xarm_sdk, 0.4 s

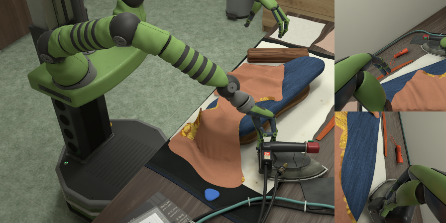R 854 -85 87, 34 -34 -88, 66 75 -4, 11, tips 18 21 147, 15 61 144, 7 34 77. L 680 241 320, 0 0 -100, -100 0 0, 118, tips 15 27 141, 23 -110 144, 6 -110 144. Camera 1257 -1118 1199, -47 59 -66, 82 57 -7
right.set_servo_cartesian([854.1, -84.7, 87.1, -177.4, 28.8, 140.2])
right.set_gripper_position(79)
right.move_thumb(18.0, 21.4, 146.7)
right.move_index(15.0, 60.7, 143.9)
right.move_middle(6.8, 34.0, 77.1)
left.set_servo_cartesian([679.8, 240.8, 319.6, 179.9, 0.0, -90.0])
left.set_gripper_position(850)
left.move_thumb(15.1, 27.5, 140.9)
left.move_index(23.2, -110.2, 143.8)
left.move_middle(6.1, -110.3, 143.7)

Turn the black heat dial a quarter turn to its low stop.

right.set_servo_cartesian([855.5, -81.9, 87.8, -177.2, 28.6, 123.5])
right.set_gripper_position(138)
right.move_thumb(14.7, 15.6, 146.7)
right.move_index(15.0, 65.5, 143.9)
right.move_middle(6.8, 34.0, 79.1)
left.set_servo_cartesian([679.8, 241.1, 319.5, 179.9, 0.0, -90.0])
